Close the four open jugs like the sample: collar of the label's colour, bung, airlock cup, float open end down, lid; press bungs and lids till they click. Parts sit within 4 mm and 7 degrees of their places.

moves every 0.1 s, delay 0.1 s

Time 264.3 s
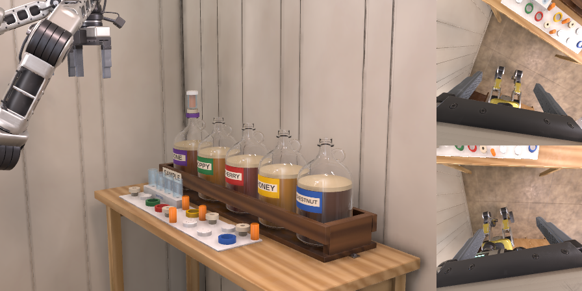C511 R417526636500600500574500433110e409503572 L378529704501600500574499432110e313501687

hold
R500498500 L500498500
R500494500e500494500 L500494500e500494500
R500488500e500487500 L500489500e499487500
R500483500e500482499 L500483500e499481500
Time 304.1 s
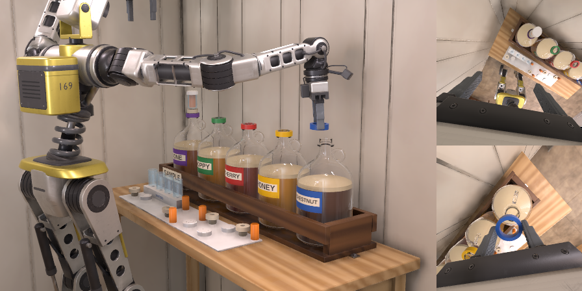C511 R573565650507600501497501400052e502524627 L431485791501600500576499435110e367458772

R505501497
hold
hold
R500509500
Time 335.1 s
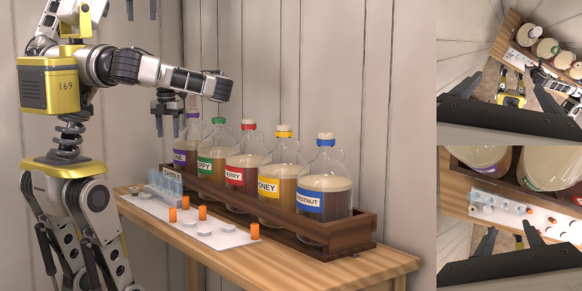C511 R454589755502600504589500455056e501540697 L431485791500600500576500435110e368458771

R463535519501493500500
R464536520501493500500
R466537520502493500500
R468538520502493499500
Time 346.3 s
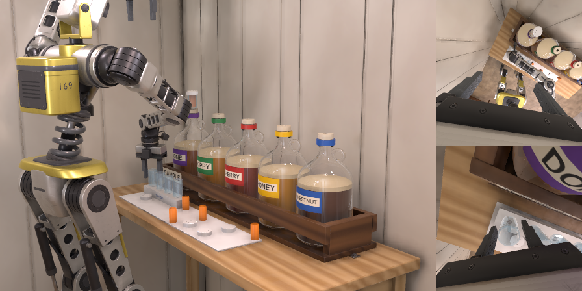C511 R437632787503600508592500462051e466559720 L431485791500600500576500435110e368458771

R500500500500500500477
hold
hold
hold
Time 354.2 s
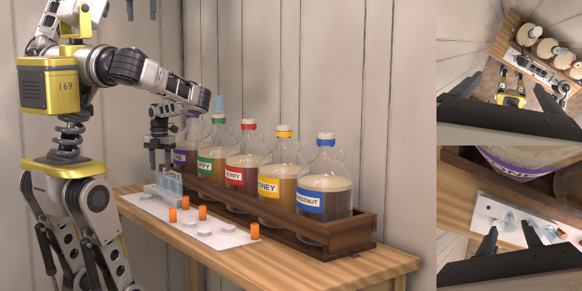C511 R446623773500600500592500461051e483550714 L431485791500600500576500435110e368458772

R500525500
R500514500
R500506500
hold
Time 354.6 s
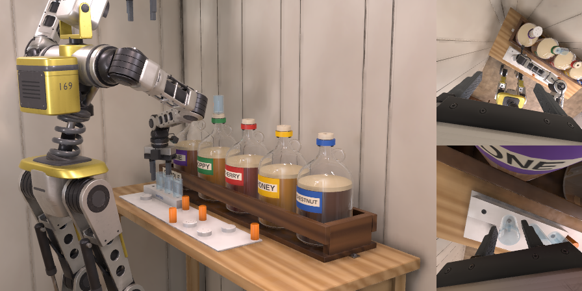C511 R446632773500600500592500461051e480555713 L431485791500600500576500435110e368458772

R500500500
hold
R500500500500500500477
hold
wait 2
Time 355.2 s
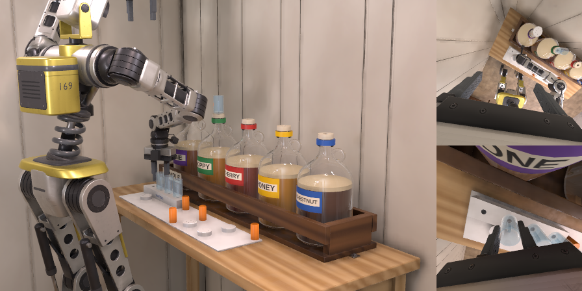C511 R446632773500600500592500461037e480555713 L431485791500600500576500435110e368458772

R500498500e501496502
R500490500e504492502
R500479500
R502465499
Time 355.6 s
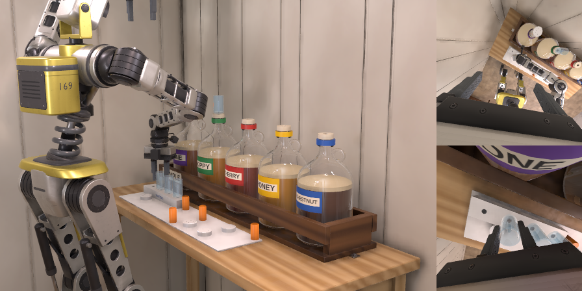C511 R446631773500600500592500462037e481554714 L431485791500600500576500435110e368458772

R504456497
R509451494499501500500
R513451491499502500500e520474492
R518452489500503500500e521473489
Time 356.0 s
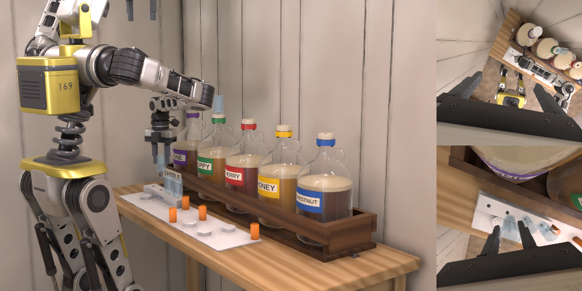C511 R448613772500600500592500461037e487546712 L431485791500600500576500435110e368458772

R522453487500504500500
R525455485499505500500
R527457483499505500500
R529460482499505500500
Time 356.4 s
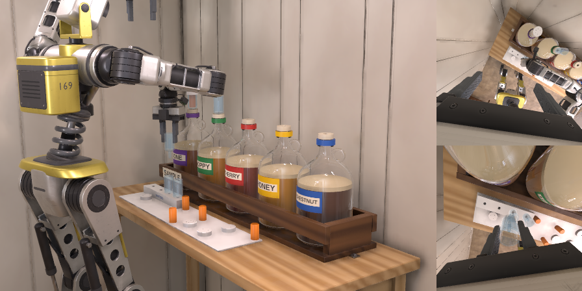C511 R457592766500600501590500456037e496535705 L431485791500600500576500435110e368458772

R532462481499505500500
R534463480500506500500
R535464480500506500500
R536467479500506500500e513482470
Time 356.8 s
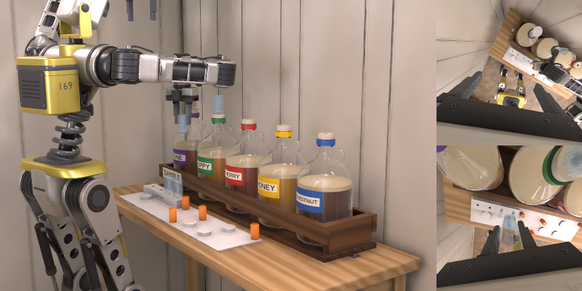C511 R471575758500600500586500448037e504527694 L431485791500600500576500435110e368458772

R537469478499506500500e512482470
R538471477499506500500
R540473477500506500500
R542476477500505500500
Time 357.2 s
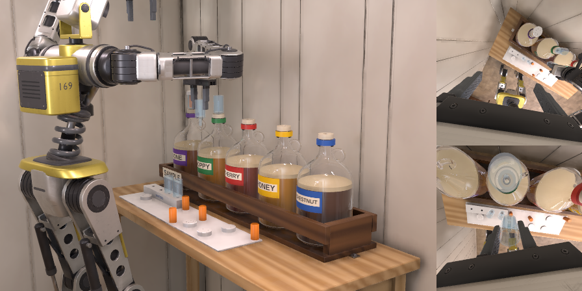C511 R487561748500600500581500441037e509520681 L431485791500600500576500435110e368458772

R542479476499505500500
R543482475499505499500e502490474
R545487475500505499500e501487472
R544493475500505500500e500491473
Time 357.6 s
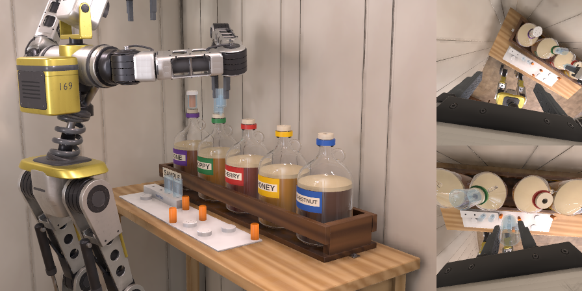C511 R508550736500600500575500434037e511515665 L431485791500600500576500435110e368459771

R541498477500504500500
R533504483500504500500
R523506488500503499500
R512504494500502499500
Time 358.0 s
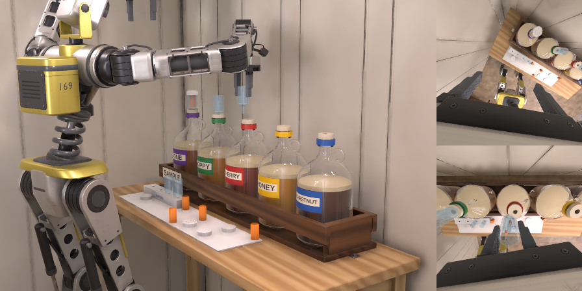C511 R523550727499600500571501430037e511515659 L431485791500600500576500435110e368458772

hold
R500500500
hold
R500501500
R500505500
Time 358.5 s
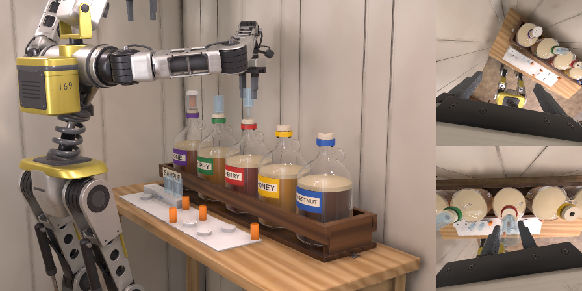C511 R526551726500600500570500429037e511515658 L431485791500600500576500435110e368458772

R500509500
R500512500
R500512500
R500512500
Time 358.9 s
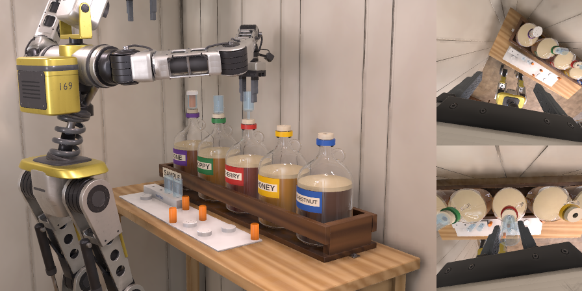C511 R526554726500600500570500429037e511517657 L431485791500600500576500435110e368458772

R500512500
R500510500
R500507500
R500504500
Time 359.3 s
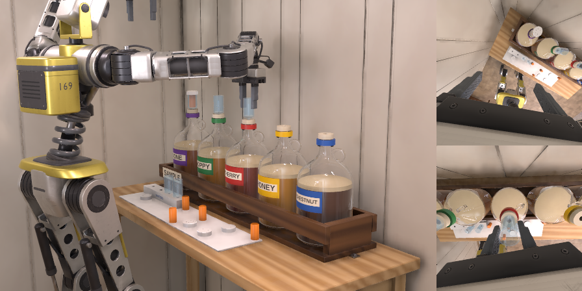C511 R526559726500600500570500429037e511518656 L431485791500600500576500435110e368458772

hold
hold
R500500500500500500514
hold
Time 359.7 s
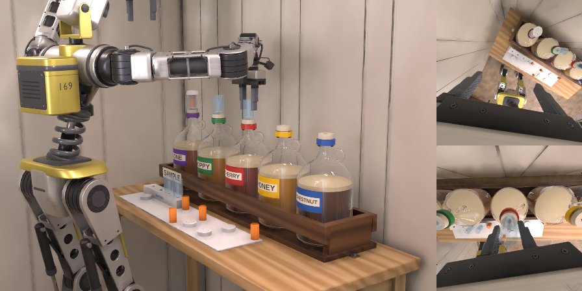C511 R526560726500600500570500429039e511519656 L431485791500600500576500435110e368458772

hold
hold
R500494500
R500485500
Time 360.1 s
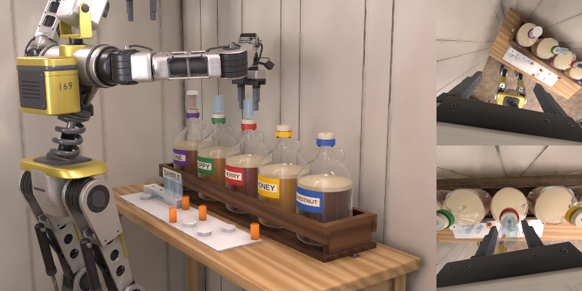C511 R526560726500600500570500429051e511519656 L431485791500600500576500435110e368458772

R494475502
R484468505
R471473508499499500500
R459485512499498500500e500491512
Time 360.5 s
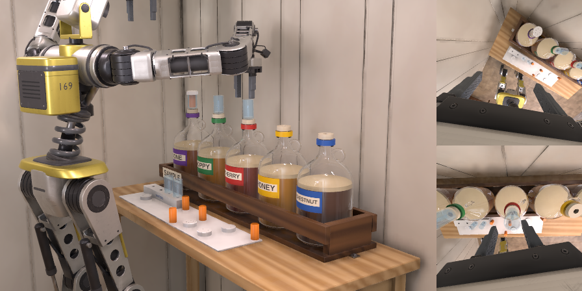C511 R519548728500600500570500429051e511515659 L431485791500600500576500435110e368458772

R452499515500497500500e500495511
R450510515500496500500e500500514
R452520514500495501500e500505517
R455527514500494501500
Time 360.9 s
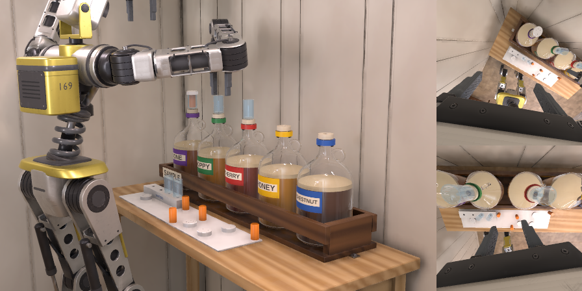C511 R500550733501600500574499432051e511514664 L431485791500600500576500435110e368458772

R457531514500494501500
R459535513500494501500
R462537513500494500500
R464539513500494500500
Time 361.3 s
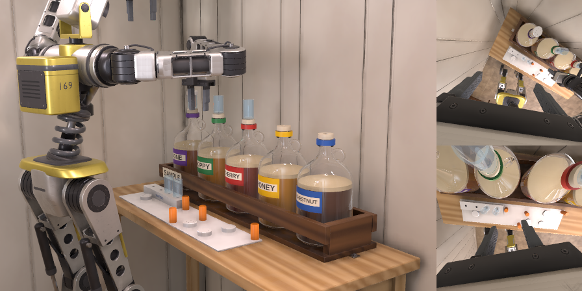C511 R482564739500600500580500439051e511518673 L431485791500600500576500435110e368458772

R467540514501494501500
R469542514501493501500e493517524
R471543514500493500500
R472544514500494500500
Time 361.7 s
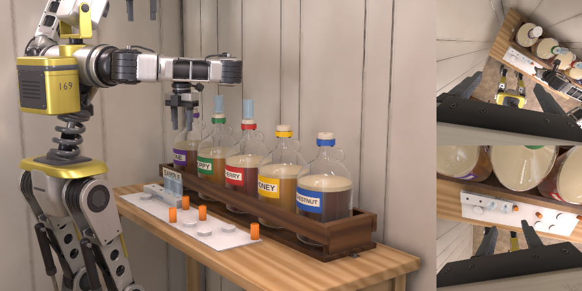C511 R468582745500600500585500448051e508526684 L431485791500600500576500435110e368458772

R475546515501494500500
R478547516501494500500
R482547517500495500500
R488545518500495500500
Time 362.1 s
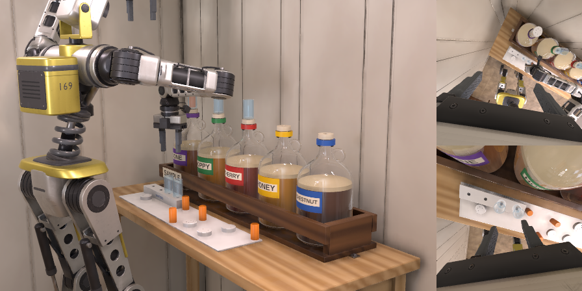C511 R457603752500600500590500455051e502537695 L431485791500600500576500435110e368458772

R494539516501496500500
R499530513501496500500e490511509
R501518509
R501507504
